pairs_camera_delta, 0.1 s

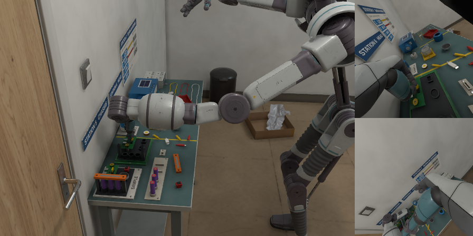R 76 -464 1583, -53 79 -30, -62 -12 78, 119, tips 21 -14 152, 30 130 154, 6 130 155. L -208 79 1672, 2 82 57, 5 56 -82, 0, tips 17 -52 149, 26 -66 152, 9 -56 78. Base. Camera 1807, -1 -85 -52

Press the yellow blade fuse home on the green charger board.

R: position x=-2 y=+1 z=-1 rotation rx=+0.0 ry=+0.0 rz=+0.0 | L: position x=+0 y=+5 z=+0 rotation rx=-0.3 ry=+0.1 rz=-0.2 thumb thumb_x=+5 thumb_y=+4 thumb_z=+2 index index_x=-1 index_y=-1 index_z=+0 middle middle_x=+0 middle_y=+0 middle_z=+1 | base forward=+0 left=+0 turn_left=+0.0
